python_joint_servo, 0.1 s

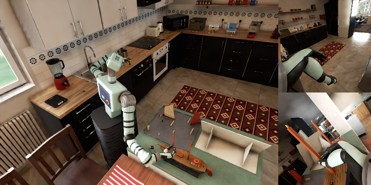R joints -14 19 94 89 129 -91 46, 112 -672 154, 94 33 -3, 33 -94 -1, 3, tips 12 30 105, 18 46 106, 4 47 107. L joints -10 85 37 107 135 -78 46, 402 402 299, 0 -57 -82, -100 0 0, 62, tips 13 -2 105, 20 -77 106, 5 -77 106. Torso joints 273. Base. Camera -430 -1172 1164, 42 69 -58, 82 -56 -7
right.servo_j([-0.242, 0.326, 1.644, 1.552, 2.243, -1.588, 0.809])
right.gripper.move(0.003)
right.move_thumb(0.012, 0.030, 0.105)
right.move_index(0.018, 0.046, 0.106)
right.move_middle(0.004, 0.047, 0.107)
left.servo_j([-0.183, 1.492, 0.641, 1.871, 2.354, -1.367, 0.806])
left.gripper.move(0.062)
left.move_thumb(0.013, -0.002, 0.105)
left.move_index(0.020, -0.077, 0.106)
left.move_middle(0.005, -0.077, 0.106)
torso.move(0.273)
base.move(0.000, 0.000, 0.000)

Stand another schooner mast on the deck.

right.servo_j([-0.242, 0.326, 1.643, 1.550, 2.242, -1.589, 0.808])
right.gripper.move(0.000)
right.move_thumb(0.012, 0.032, 0.105)
right.move_index(0.018, 0.043, 0.105)
right.move_middle(0.004, 0.046, 0.106)
left.servo_j([-0.183, 1.493, 0.642, 1.871, 2.354, -1.366, 0.807])
left.gripper.move(0.063)
